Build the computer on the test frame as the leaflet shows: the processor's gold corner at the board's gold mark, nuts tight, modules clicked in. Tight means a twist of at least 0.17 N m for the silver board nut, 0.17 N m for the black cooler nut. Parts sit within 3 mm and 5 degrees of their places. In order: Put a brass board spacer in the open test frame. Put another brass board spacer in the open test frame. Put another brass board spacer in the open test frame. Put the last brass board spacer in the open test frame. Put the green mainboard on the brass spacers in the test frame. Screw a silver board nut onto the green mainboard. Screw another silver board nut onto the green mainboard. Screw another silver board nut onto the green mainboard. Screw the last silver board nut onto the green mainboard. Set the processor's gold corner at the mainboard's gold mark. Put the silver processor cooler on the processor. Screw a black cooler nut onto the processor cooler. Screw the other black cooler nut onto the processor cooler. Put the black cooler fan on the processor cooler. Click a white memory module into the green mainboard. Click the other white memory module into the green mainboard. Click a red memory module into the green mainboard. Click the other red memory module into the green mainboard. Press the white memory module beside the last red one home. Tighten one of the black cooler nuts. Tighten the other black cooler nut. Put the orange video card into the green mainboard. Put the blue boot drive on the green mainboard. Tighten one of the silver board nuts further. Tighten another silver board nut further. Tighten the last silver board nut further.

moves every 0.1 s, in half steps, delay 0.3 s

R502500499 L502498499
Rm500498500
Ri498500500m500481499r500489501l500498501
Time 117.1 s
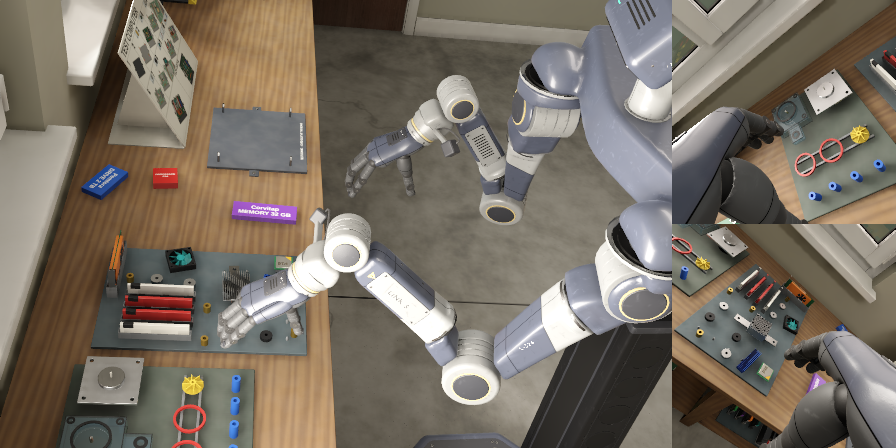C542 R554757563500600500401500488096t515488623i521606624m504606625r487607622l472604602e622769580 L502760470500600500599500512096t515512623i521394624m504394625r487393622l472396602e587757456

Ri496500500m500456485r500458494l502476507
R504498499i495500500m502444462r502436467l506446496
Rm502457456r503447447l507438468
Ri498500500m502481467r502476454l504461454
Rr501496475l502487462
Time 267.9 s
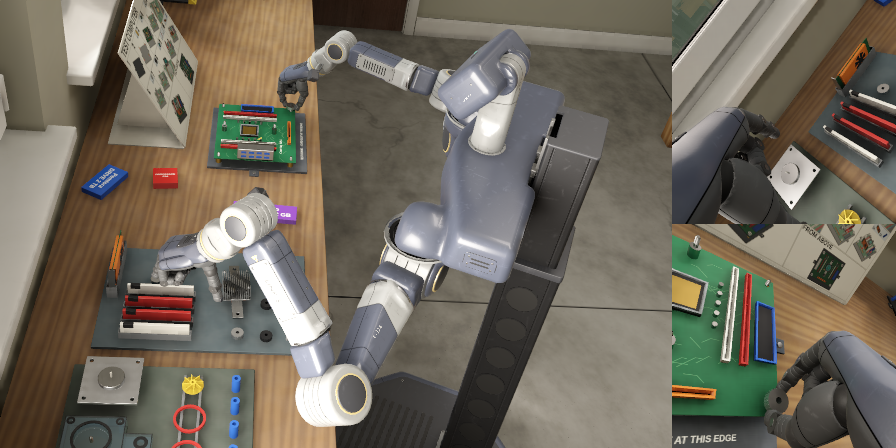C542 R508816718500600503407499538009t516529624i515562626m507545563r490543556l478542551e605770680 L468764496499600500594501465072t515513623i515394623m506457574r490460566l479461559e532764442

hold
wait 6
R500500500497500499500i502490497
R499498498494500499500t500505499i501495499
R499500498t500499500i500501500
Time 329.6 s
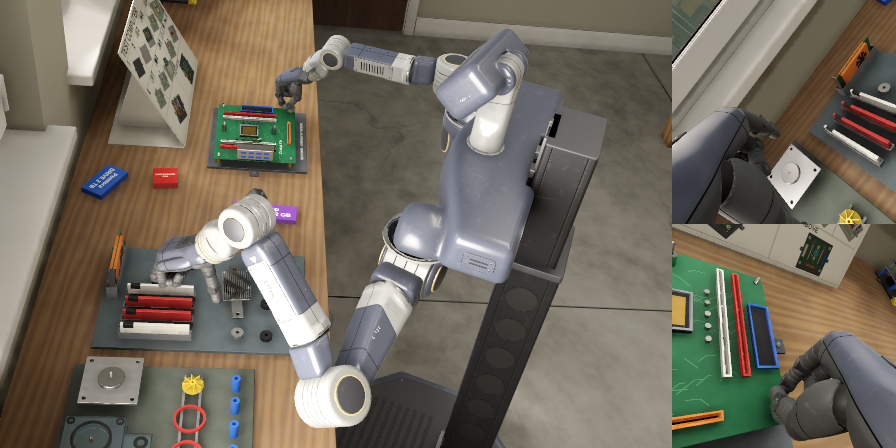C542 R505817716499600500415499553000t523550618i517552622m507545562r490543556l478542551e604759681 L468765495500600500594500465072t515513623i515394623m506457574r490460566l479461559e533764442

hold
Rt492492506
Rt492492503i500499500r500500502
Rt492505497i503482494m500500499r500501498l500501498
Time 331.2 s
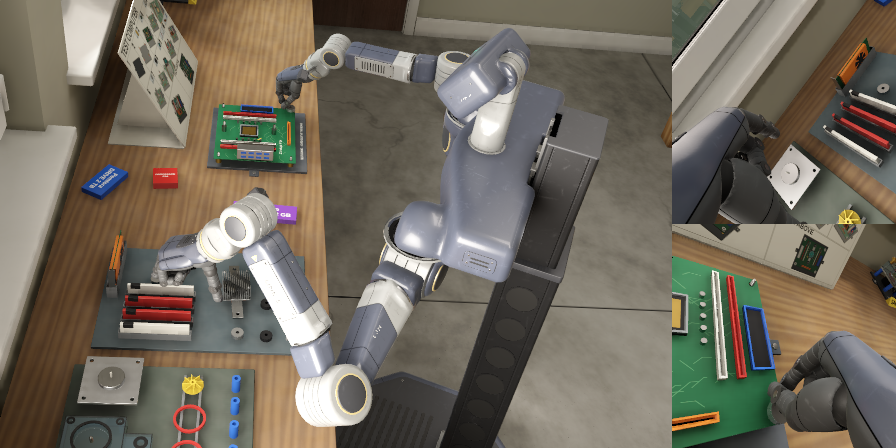C542 R506815717498600500416498554000t525553619i516555624m507544566r490540559l479540553e605758682 L468764496499600500594501465072t515513623i515394623m506457574r490460566l479461559e533764442

R499488498r500500504l500499504
Rm500500502r500500502
R502498499t500498500r500500502
Rt499500501m500501501l501500501
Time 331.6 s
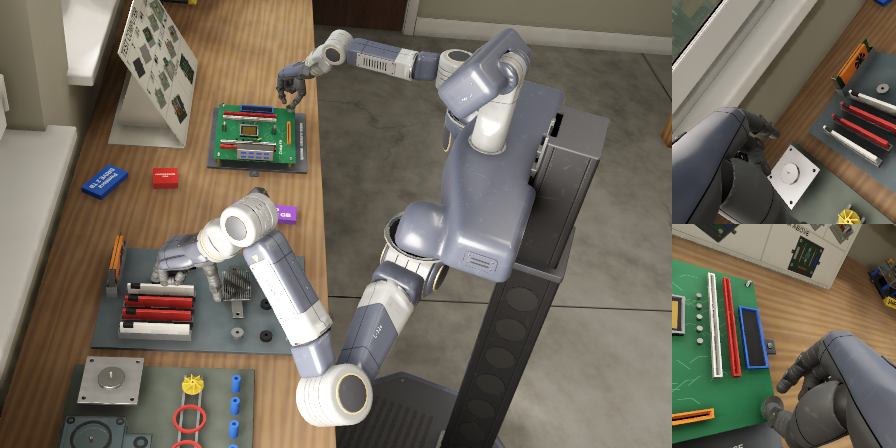C542 R506812717499600500416499554018t517524623i514572626m507542572r490541563l478539558e605757682 L468764496499600500594501465072t515513623i515394623m506457574r490460566l479461559e533764442

Rm500501501r500500501
hold
Rm500501501
Rt500501500
R502498499500498500500t500502500i500497500
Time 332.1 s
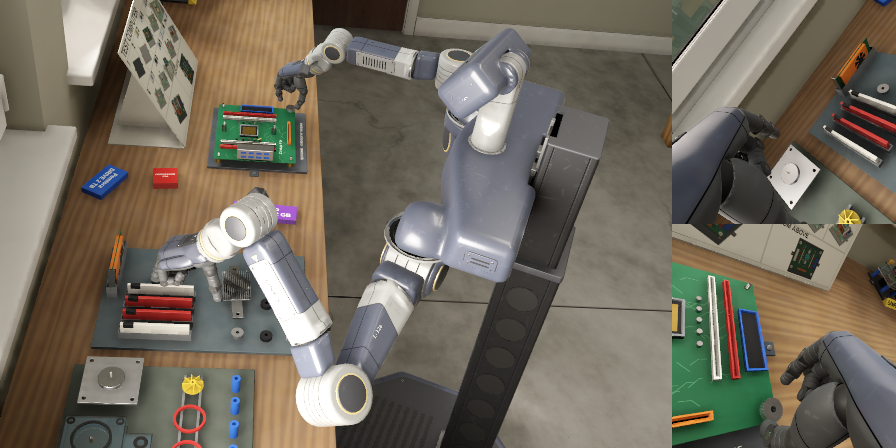C542 R506812717499600500416499554025t515519624i514576627m507543573r490540566l479539560e605757682 L468764496499600500594501465072t515513623i515394623m506457574r490460566l479461559e533764442

R503500501500486500500t500504500
R506502501500474500500i500497500
R508502502500466500500
R508504502500464500500e494516499
R507506503500466500500
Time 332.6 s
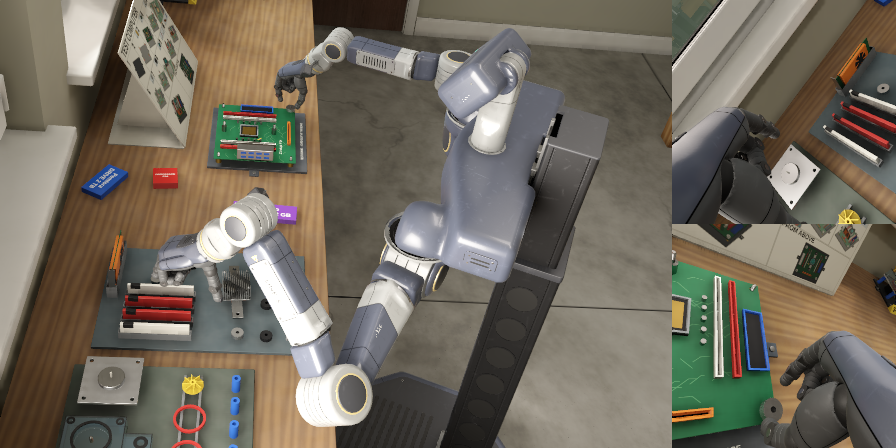C542 R507812717499600500411499545021t516522624i514573627m507543574r490540566l479539560e605759681 L468764496499600500594501465072t515513623i515394623m506457574r490460566l479461559e533764442

R506506501502466499500
R504508499501464497500
R502508499499466498500
R502512499500478500500
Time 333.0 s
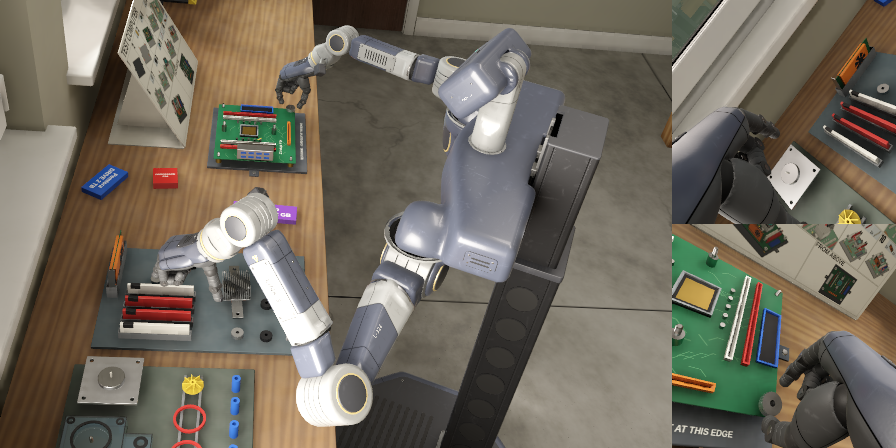C542 R508814718500600500402500519020t516523624i514573627m507543574r490540566l479539560e604763681 L468764496499600500594501465072t515513623i515394623m506457574r490460566l479461559e533764442

R503516501
R502508499
hold
Ri500499500
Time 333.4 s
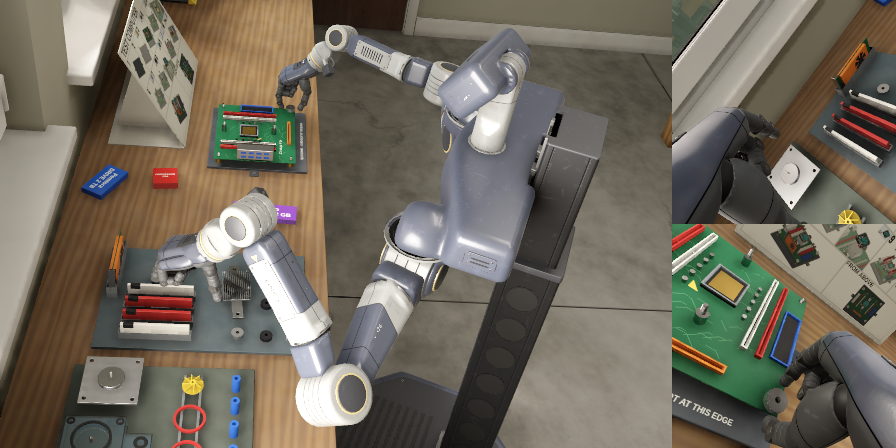C542 R508817718500600499400500502020t516523624i514573627m507543574r490540566l479539560e600766680 L468764496499600500594501465072t515513623i515394623m506457574r490460566l479461559e533764442

hold
Ri500498499
Ri501498499
Ri501497499
hold
Ri500498499
Ri500498499
R502500499
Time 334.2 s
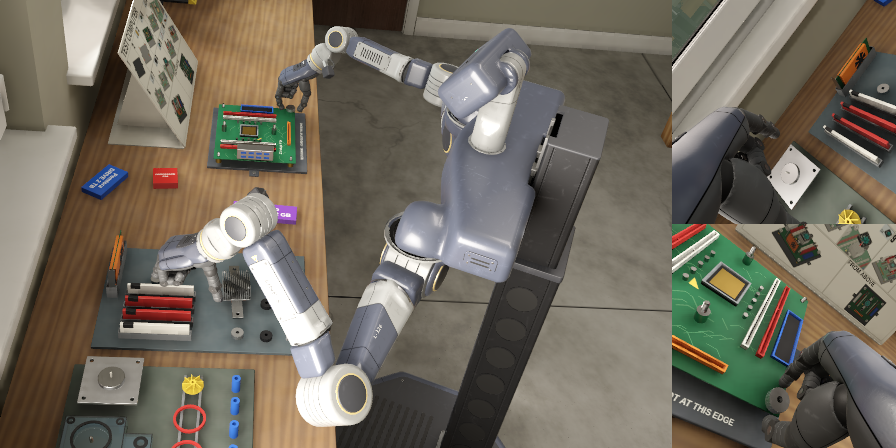C542 R508817718500600500400500503018t516523624i515569625m507543574r490540566l479539560e600766680 L468764496499600500594501465072t515513623i515394623m506457574r490460566l479461559e533764442

R497500499
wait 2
Ri500501501
hold
Ri500502501
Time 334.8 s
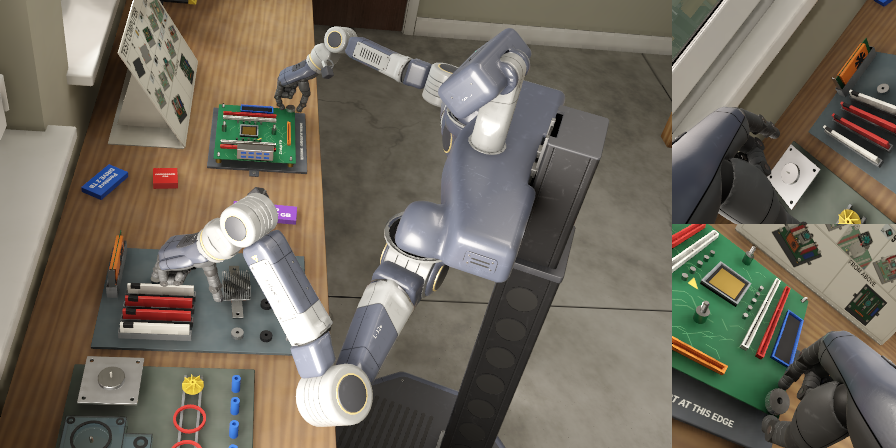C542 R508817718500600500400500503017t516523624i515568625m507543574r490540566l479539560e599766680 L468764496499600500594501465072t515513623i515394623m506457574r490460566l479461559e533764442

hold
hold
Ri500503501
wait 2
Rt500504501i499497501
Ri499496501
R501502497t500504500i499495501
Rt500506499i500492500
Rt499501500i500490500
Rt500501500i501489499
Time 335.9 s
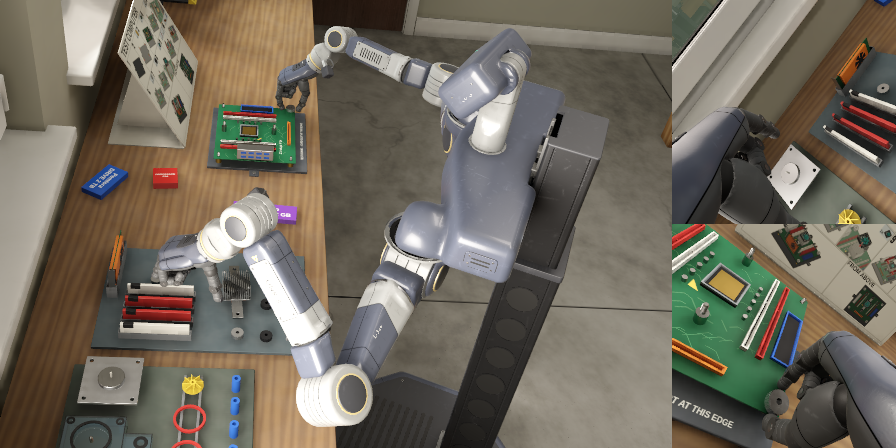C542 R507816718500600500400500503014t516526625i515567627m507543574r490540566l479539560e599766680 L468764496499600500594501465072t515513623i515394623m506457574r490460566l479461559e533764442

Rt500502500i501491499
Rt501518495i503479493m500500499r500500499l500500499
Rt503532488i506468484m500500497r500500497l500500497
Rt504540482i508461477l501500497
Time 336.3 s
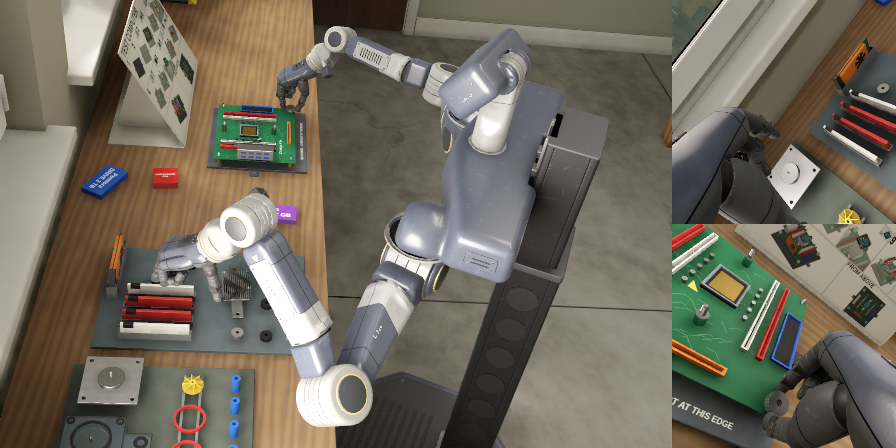C542 R507816718500600500400500503012t515526625i515562628m507543574r490540566l479539560e600766680 L468764496499600500594501465072t515513623i515394623m506457574r490460566l479461559e533764442

Ri508462478m500500497r500500497
Ri507461479m500500497r500500497l501501497
Rm500500497
Ri508461479m500500497r500500497
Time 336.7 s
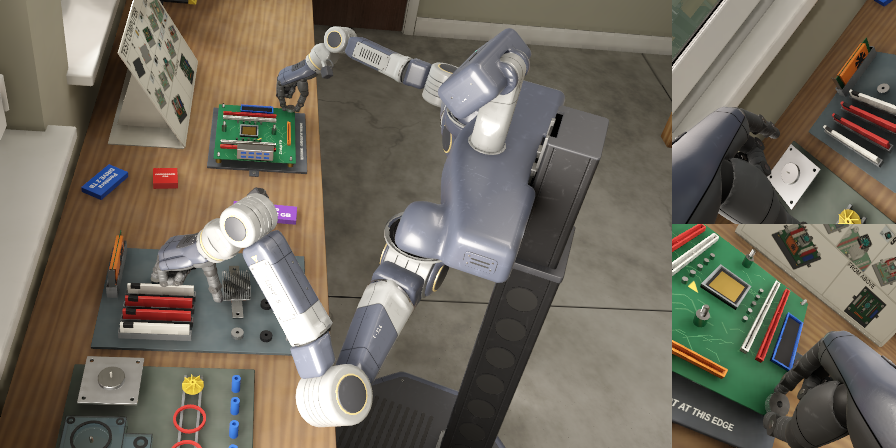C542 R507817717500600500400500503008t516528624i516559626m507544571r490540563l479539557e600766680 L468764496499600500594501465072t515513623i515394623m506457574r490460566l479461559e533764442

Rt502537483i508460478m500500497r500500497l500500498
hold
R505502504501502497500m500500497r500501497l500500498
R505502504501508497500
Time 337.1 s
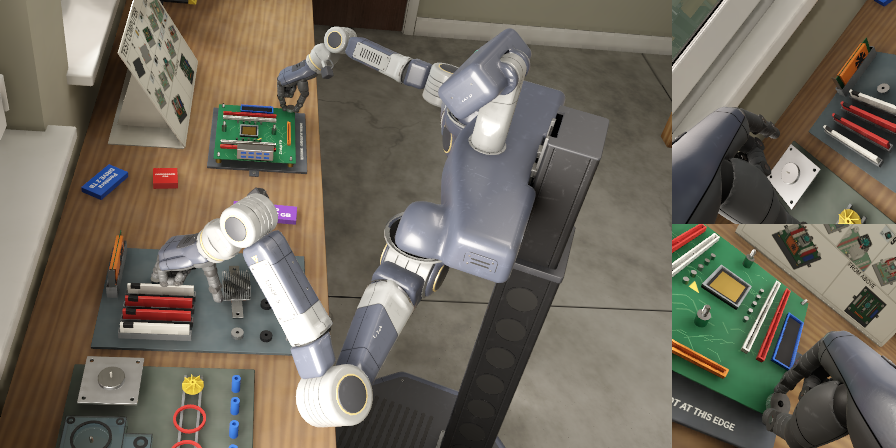C542 R507817717500600500400500503007t517530624i516559627m507544567r490540560l479540554e600766680 L468764495499600500594501465072t515513623i515394623m506457574r490460566l479461559e533764442

R505502504500514500500
R505502504500516500500m500501498r499501499l500501499e511488502
R505502504502516499500
R506502506502516499500
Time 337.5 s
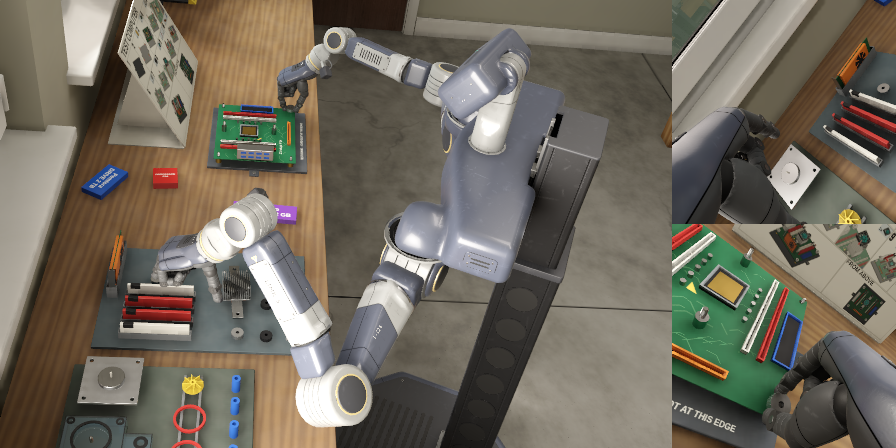C542 R507817717500600499400500508007t517530624i516559627m507544565r490541557l479540552e601766680 L468764495499600500594501465072t515513623i515394623m506457574r490460566l479461559e533764442

R504502507500516500500t502536483r500501499l500501499
hold
hold
hold
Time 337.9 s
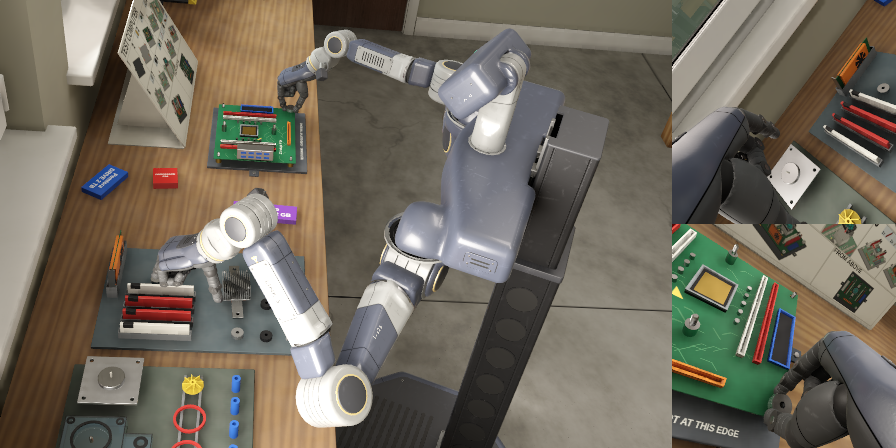C542 R507817717500600499402500519007t516530624i516558626m507545563r490542556l478541551e603764681 L468764495499600500594501465072t515513623i515394623m506457574r490460566l479461559e533764442

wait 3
R503500501500500500500
hold
hold
Rt505537483i507464479r500501500
hold
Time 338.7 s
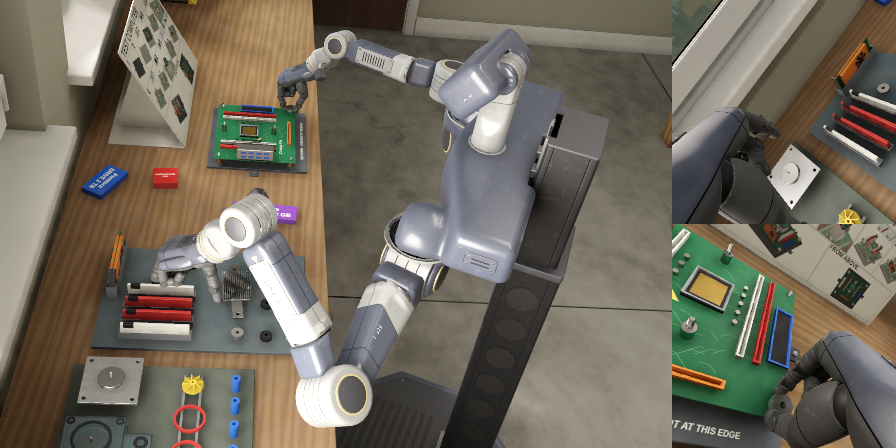C542 R507817716499600499402500519005t515530624i516556626m507545563r490543556l478542551e603764681 L468764496499600500594501465072t515513623i515394623m506457574r490460566l479461559e533764442

R506500508t503521493i504479491
R508500512502502499500t500502499i500498499r500499500
R509500513503504498500t500499500i500501500r500499500
Rt499498500i500502500
Rt499497500i500502500
Rt499494500i499509499m500500502r500499502l500499501
Rt500487500i499516498m500498504r500499504l501497503
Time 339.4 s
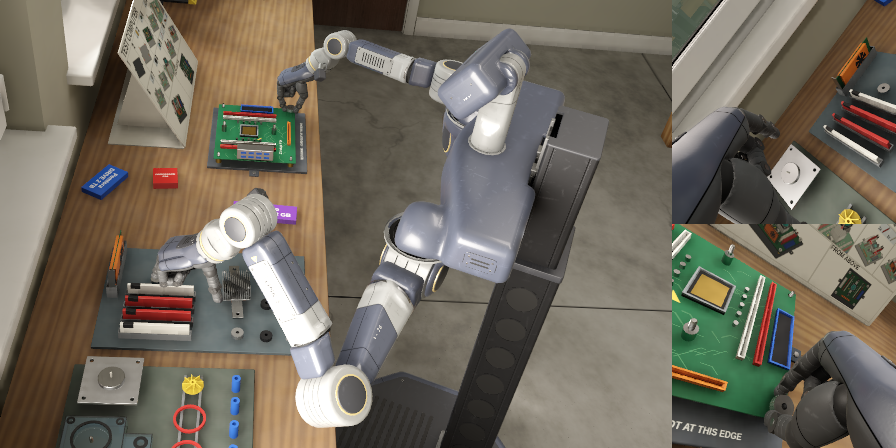C542 R507817716500600500402500520009t515528624i516559626m507545563r490542556l478542551e603764681 L468764495499600500594501465072t515513623i515394623m506457574r490460566l479461559e533764442

Rt500492500i499517497m500499507l501498505
Rt500498500i499514498r500499506
Ri500503500m499500506r500499505
Rt500503500i500497501m499500505r500499505l500501503
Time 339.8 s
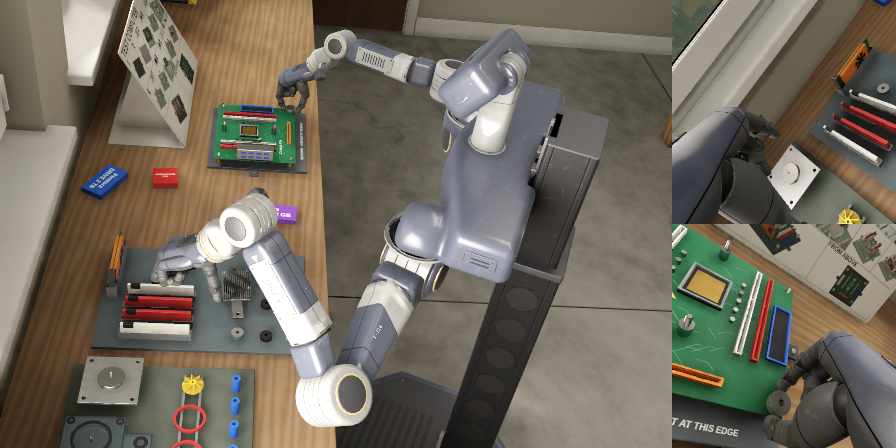C542 R508817718500600500402500521022t515519624i515570625m507544566r490541559l478539553e603764681 L468764496499600500594501465072t515513623i515394623m506457574r490460566l479461559e532764442

Ri500494501r500500502l500500503
R500496500i500496501r500500502
Rl500500502
R502494499l500500501
